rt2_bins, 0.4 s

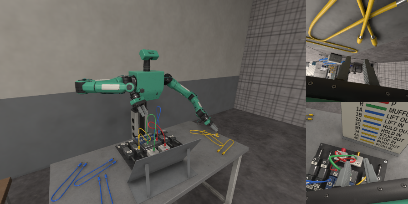R 544 -316 341, 53 23 -82, 41 -91 1, 28. L 665 400 74, 71 32 -63, -41 91 0, 28. Base. Camera 1347 -788 706, -79 53 -29, 56 83 1

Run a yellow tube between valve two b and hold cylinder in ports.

0 128 128 128 128 128 128 189 134 128 99 124 136 128 191 128 128 128
